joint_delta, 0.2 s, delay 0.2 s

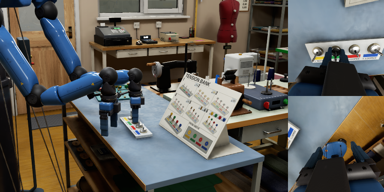R joints -9 23 91 0 -114 9, 555 -139 102, 0 0 -100, 0 -100 0, 94. L joints -6 23 79 0 -102 27, 572 167 37, 1 0 -100, 36 -93 0, 27. Torso joints 745. Base. Camera 1058 -1392 652, -26 92 -29, 96 27 1

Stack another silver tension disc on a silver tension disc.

L500500499501499500513 B500500500
